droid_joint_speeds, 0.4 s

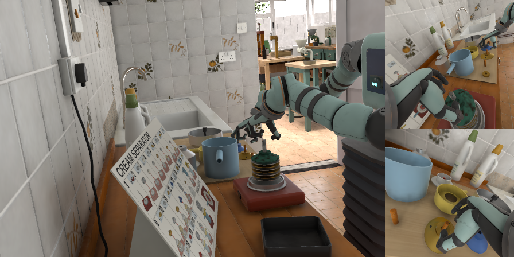R joints -7 57 1 114 65 -63 65, 408 -390 61, 13 36 -93, 94 -34 0, 28, tips 13 11 91, 13 67 91, 6 37 62. L joints 60 40 -51 106 90 -72 58, 437 -11 182, -24 -29 -93, -77 64 0, 28, tips 13 -11 90, 13 -67 92, 5 -37 63. Torso joints 377. Base. Camera 747 1065 502, -9 -97 -23, -99 12 -10

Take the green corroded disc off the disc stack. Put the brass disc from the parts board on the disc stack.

[0.01, -0.13, -0.11, -0.16, -0.15, 0.15, -0.15, 0.73, 0.002, 0.013, 0.000, 0.002, -0.012, -0.001, 0.000, 0.000, 0.000, -0.17, -0.06, -0.05, -0.06, -0.18, 0.13, -0.14, 0.72, 0.002, -0.011, -0.001, 0.003, 0.012, 0.001, 0.000, 0.000, 0.000, 0.000, 0.000, 0.000, 0.000]
